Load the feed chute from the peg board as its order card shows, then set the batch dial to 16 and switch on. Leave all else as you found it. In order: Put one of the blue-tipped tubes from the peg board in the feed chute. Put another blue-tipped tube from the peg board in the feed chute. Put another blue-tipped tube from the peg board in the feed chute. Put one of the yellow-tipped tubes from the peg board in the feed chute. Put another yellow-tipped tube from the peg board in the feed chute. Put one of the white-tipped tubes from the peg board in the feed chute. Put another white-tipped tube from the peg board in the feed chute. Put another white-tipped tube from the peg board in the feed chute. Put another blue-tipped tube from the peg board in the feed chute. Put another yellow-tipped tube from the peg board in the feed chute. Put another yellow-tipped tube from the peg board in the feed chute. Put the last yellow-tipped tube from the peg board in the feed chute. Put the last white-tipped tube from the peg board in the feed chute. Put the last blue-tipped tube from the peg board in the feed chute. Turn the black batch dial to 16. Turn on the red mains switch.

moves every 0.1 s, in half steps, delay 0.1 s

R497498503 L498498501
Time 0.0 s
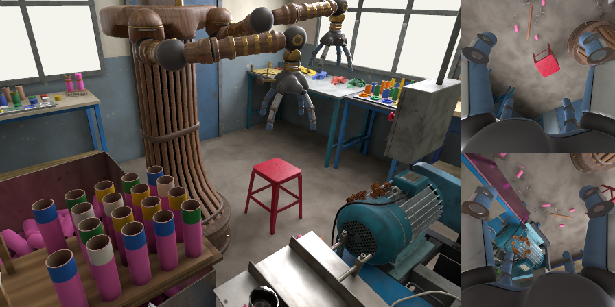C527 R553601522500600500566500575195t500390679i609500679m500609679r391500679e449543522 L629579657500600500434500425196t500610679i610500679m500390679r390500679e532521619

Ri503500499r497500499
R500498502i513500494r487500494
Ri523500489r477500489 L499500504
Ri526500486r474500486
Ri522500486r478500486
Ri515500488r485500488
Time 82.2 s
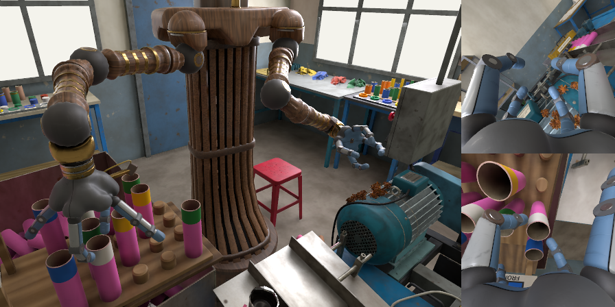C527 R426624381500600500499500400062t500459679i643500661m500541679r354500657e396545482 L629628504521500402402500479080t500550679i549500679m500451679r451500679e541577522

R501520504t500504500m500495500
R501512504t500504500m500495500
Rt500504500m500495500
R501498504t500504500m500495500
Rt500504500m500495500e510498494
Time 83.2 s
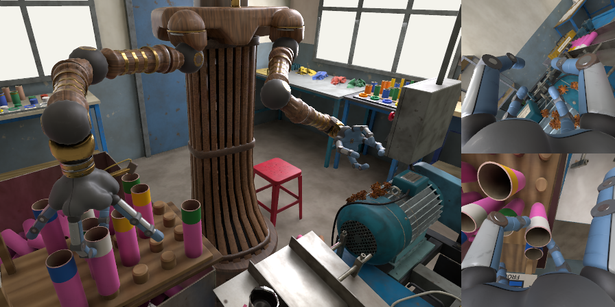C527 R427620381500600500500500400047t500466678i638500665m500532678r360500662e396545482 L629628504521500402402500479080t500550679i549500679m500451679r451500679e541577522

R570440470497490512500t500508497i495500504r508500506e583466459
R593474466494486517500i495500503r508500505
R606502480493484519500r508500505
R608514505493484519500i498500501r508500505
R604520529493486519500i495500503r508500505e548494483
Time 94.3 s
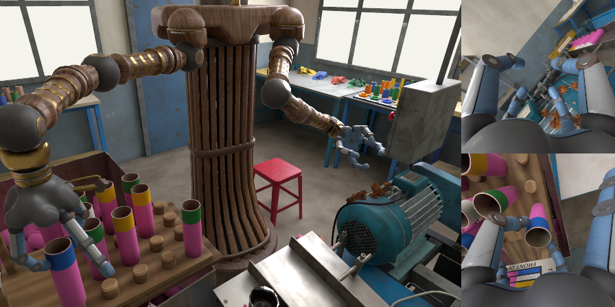C527 R412618370499600499459499409047t500466678i638500664m500533678r360500663e406548475 L629628504521500402402500479080t500550679i549500679m500451679r451500679e541576522

R580456541499484512500i494500505r508500506
R596482545498480514500i494500504r508500505
R602494547498480514500i497500502r508500505e506480500
R605498548500480515500r508500505e522474493
R605498550500478516500r508500505
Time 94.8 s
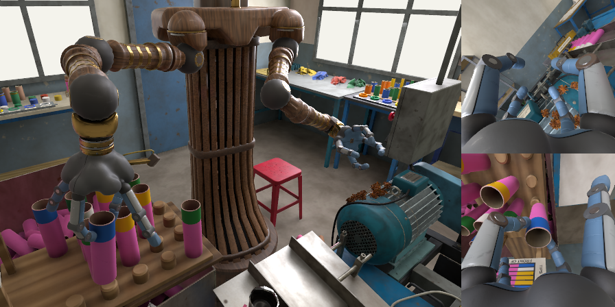C527 R435610380486599497474493404046t500467678i627500673m500533678r372500671e402537479 L629628504521500402402500479080t500550679i549500679m500451679r451500679e541577522

R605500550500478516500
R605502550498480514500e542488482
R603504549498480514500e549488479
R603508549500478515500e558494476
R604514547500478515500e565500473
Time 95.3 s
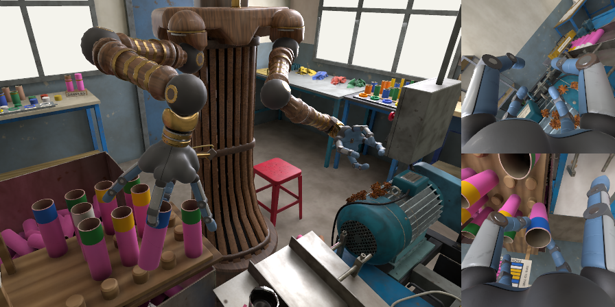C527 R463611393472596491496489401046t500467678i627500673m499533678r379500675e410531476 L629628504521500402402500479080t500550679i549500679m500451679r451500679e541577522

R603520549498480516500e571502473
R601524549498480516500e575506474
R601526549500480515500e581512473
R597532548500480515500e585518474
R595536547498480514500e586522477
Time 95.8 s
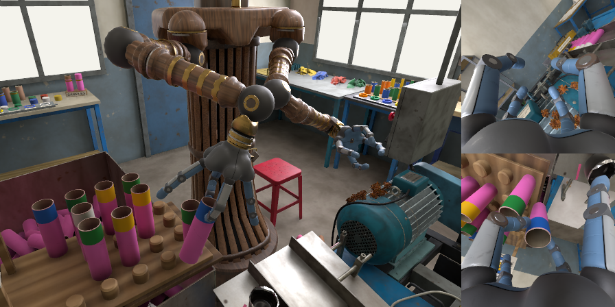C527 R491617405461590483517489402046t500467678i627500673m500533678r379500675e428530470 L629628504521500402402500479080t500550679i549500679m500451679r451500679e541577522

R595540547498480514500e592524480
R596538545498480514500e597526484
R596538545498480514500e602530487
R595540547498480514500e605532492
R595542547497480514500e610534497
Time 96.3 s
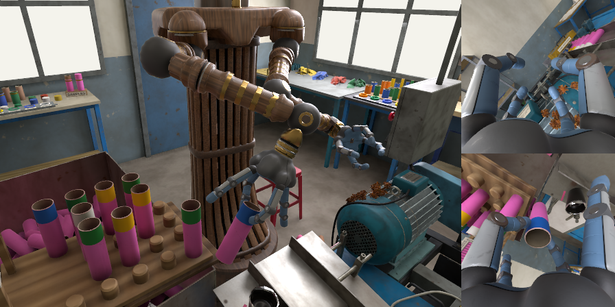C527 R517629416452584474537492407046t500467678i627500673m500533678r379500675e453536465 L629628504521500402402500479080t500550679i549500679m500451679r451500679e541577522

R595540547497480514500
R595540547498480514500
R594540545498480514500
R586538543497482514500e604536522
R569530536497484512500e591528523
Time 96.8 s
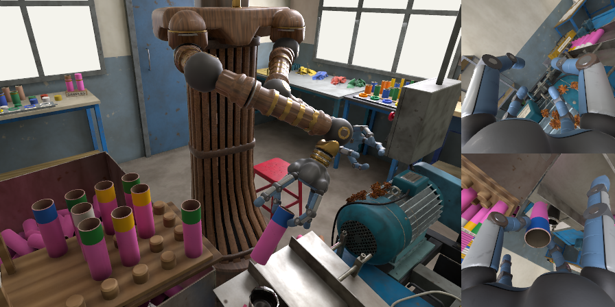C527 R542641427447576463554497416046t500467678i627500673m500533678r379500675e481546466 L629628504521500402402500479080t500550679i549500679m500451679r451500679e540577522

R547516525498490508500
R520506511500496502500
hold
hold
hold
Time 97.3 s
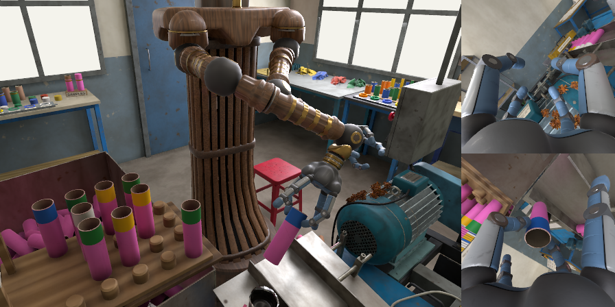C527 R551644431445573459559499419046t500467678i627500673m500533678r379500675e494550470 L629628504521500402402500479080t500550679i549500679m500451679r451500679e540577522

hold
R502516509497500505500
R502538515494500509500
R506556518497498503500
R508564518504498493500e510540502
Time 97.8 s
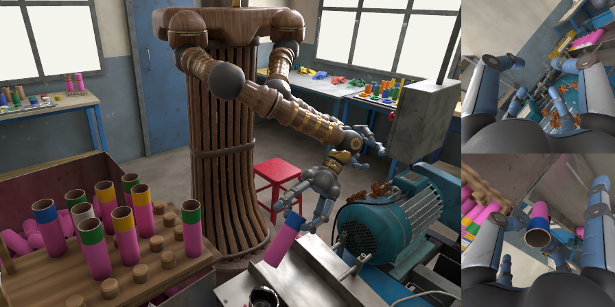C527 R551650433443570457559499420046t500467678i627500673m500533678r379500675e497553471 L629628504521500402402500479080t500550679i549500679m500451679r451500679e540577522

R507566514513500483500e485536496
R506564508519500474500e460534488
R504562501522500469500
R500566502522498469500
R499558498523498467500
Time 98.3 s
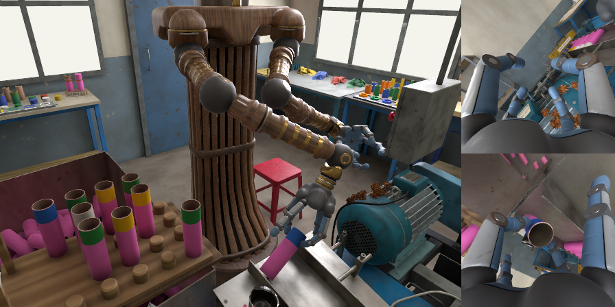C527 R554669435459586469559499420046t500467678i627500672m499532678r379500675e491562469 L629628504521500402402500479080t500550679i549500679m500451679r451500679e541577522

R497552497522500469500
R498546500520500472500e444536492
R500538500516500477500
R501526502510500484500
R503516503507500489500
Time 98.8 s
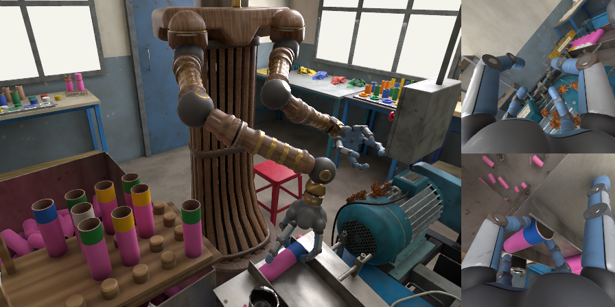C527 R554683435481597485559499420046t500467678i627500672m500532678r379500675e475572466 L629628504521500402402500479080t500550679i549500679m500451679r451500679e540577522

hold
R501500502
hold
hold
R500500502t500504499i501500499m500495499
R500502502t500501500i501500500m500499500
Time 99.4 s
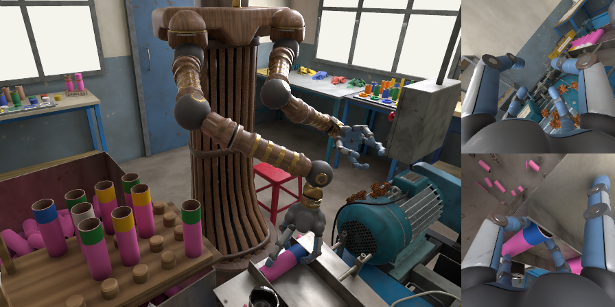C527 R555684435484598487559499419046t500467678i627500672m500533678r379500675e472575466 L629628504521500402402500479080t500550679i549500679m500451679r451500679e540577522

Rt500499500m500501500
R501498502t500498499i502500499m500501499
R500476502t500498499m500502499
R499448504t500497500i499500501m500502500
R491420502500502500500t500492501i507500495m500509501r490500494e484456492
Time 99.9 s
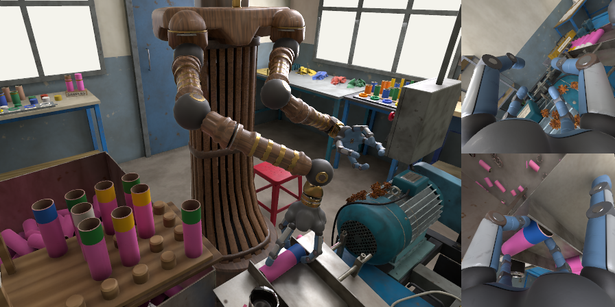C527 R555682435484598487559499420051t500464678i628500672m500535678r379500675e472574466 L629628504521500402402500479080t500550679i549500679m500451679r451500679e540577522

R481408503500506500500i513500491r486500491e471446491
R456408503500516498500m500507501r485500491e449448491
R433420503501526496500t500498500i508500494m500504500r487500490e425456493
R417428501501530494500t500499500i505500496r488500490e414462497
R413432502503532495500t500499500i505500496e409466501
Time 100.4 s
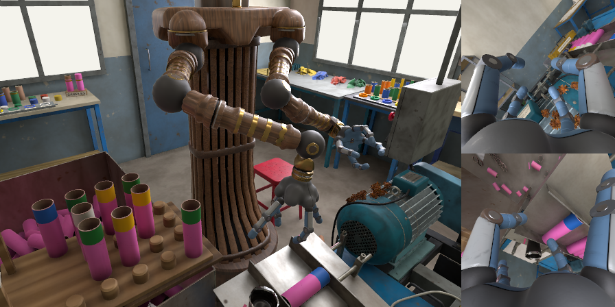C527 R543659435485598488547497412068t500456679i637500665m500544679r362500664e458560463 L629629504520500402402500480080t500550679i549500679m500451679r451500679e541577522

R411430500501532496500r494500495e412466506
R413432502501532496500i505500496e415468511
R415432503501532496500i505500495e416466516
R413434502503532497500e418466520
R413432502503532495500i504500496e419464525
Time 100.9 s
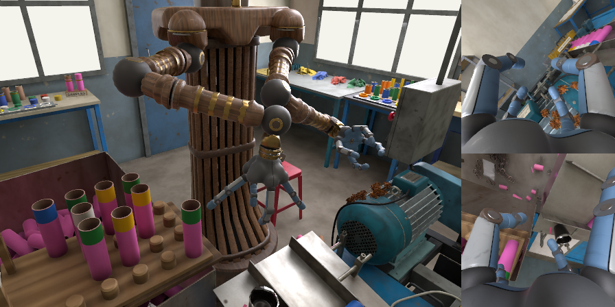C527 R520640436488599492519495402070t500455679i642500661m500545679r354500657e432550466 L629628504521500402402500479080t500550679i549500679m500451679r451500679e541577522

R413432502501532494500
R411432502501532496500i505500496
R410438504503532497500i505500496
R408444503501532496500i505500496e423472542
R404448502501532496500i501500498e422472548
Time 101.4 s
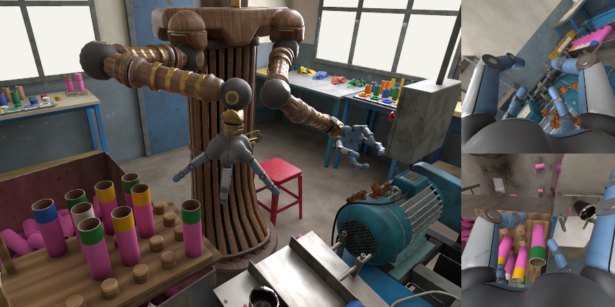C527 R495623436492600497489496401070t500455679i645500659m500545679r354500657e407540476 L629628504521500402402500479080t500550679i549500679m500451679r451500679e541577522

R400454503501532494500e423480552
R398464503501532496500e424488555
R396476502501532496500e430492556
R394484502501530496500i501500500e431500559
R392492503501528496500i500500501e435508560
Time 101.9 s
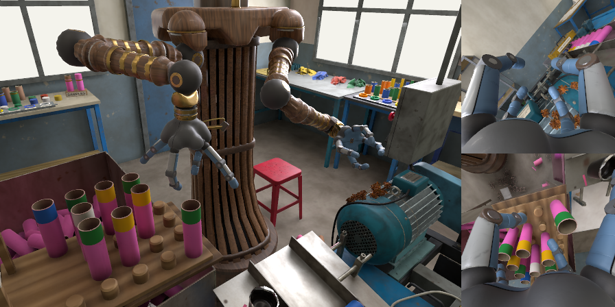C527 R467614436496600499459497409070t500455679i645500657m500545679r354500657e384534492 L629628504520500402402500480080t500550679i549500679m500451679r451500679e541577522

R394500504501528496500i500500501e441508559
R398508503501526496500e446512558
R404514502500522498500e454518552
R429522502500512498500e468518537
R454524503500506500500
